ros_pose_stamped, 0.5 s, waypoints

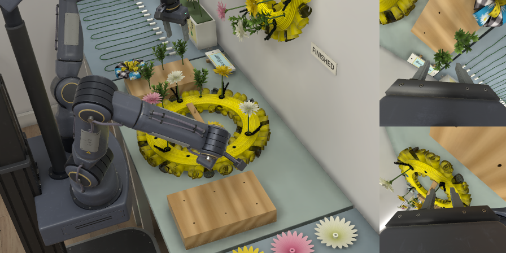R 409 -269 104, 19 64 -74, -73 -41 -54, 37. L 495 328 178, 11 9 -99, -63 78 0, 66. Base. Camera 59 -1425 1136, 19 77 -61, 94 -31 -10
right_pose: {position: {x: 0.4087, y: -0.2691, z: 0.1039}, orientation: {x: -0.837, y: 0.413, z: 0.062, w: 0.353}}
right_gripper: {position: 0.0365}
left_pose: {position: {x: 0.4953, y: 0.3280, z: 0.1775}, orientation: {x: -0.332, y: 0.941, z: 0.025, w: 0.066}}
left_gripper: {position: 0.0655}
base: {forward: 0.0000, left: 0.0000, turn_left: 0.000}

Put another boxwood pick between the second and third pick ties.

right_pose: {position: {x: 0.4090, y: -0.2690, z: 0.1038}, orientation: {x: -0.837, y: 0.413, z: 0.062, w: 0.353}}
left_pose: {position: {x: 0.5016, y: 0.3315, z: 0.1238}, orientation: {x: -0.332, y: 0.941, z: 0.025, w: 0.066}}
base: {forward: 0.0001, left: 0.0000, turn_left: 0.000}
